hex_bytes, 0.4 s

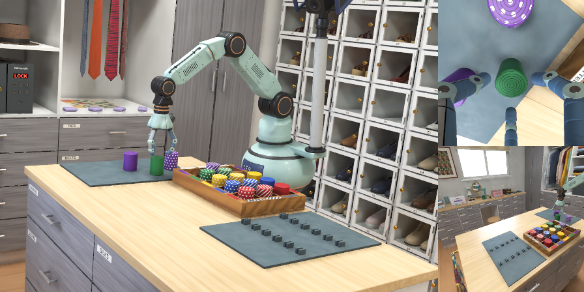R -188 499 2199, 0 100 0, 57 0 -82, 64, tips 0 -40 146, 35 20 147, -35 20 147. Base. Camera 601, 2 20 98, 100 -10 0

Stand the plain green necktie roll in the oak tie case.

80C8029458008008008C0800800800800800800800800800800800800
